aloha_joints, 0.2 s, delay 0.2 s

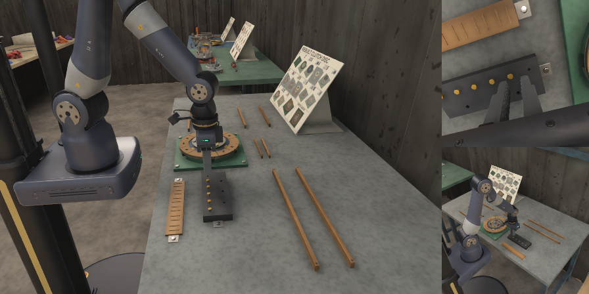R joints 15 29 110 1 41 -15, 393 -89 70, 0 1 -100, 1 100 1, 18. Torso joints 538. Base. Camera 386 -814 498, 6 89 -46, 100 -8 -3
[0.268, 0.500, 1.928, 0.013, 0.716, -0.265, 0.16, 0.538, 0.000, 0.000, 0.000]

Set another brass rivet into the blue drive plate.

[0.285, 0.546, 1.936, 0.004, 0.661, -0.276, 0.16, 0.538, 0.000, 0.000, 0.000]
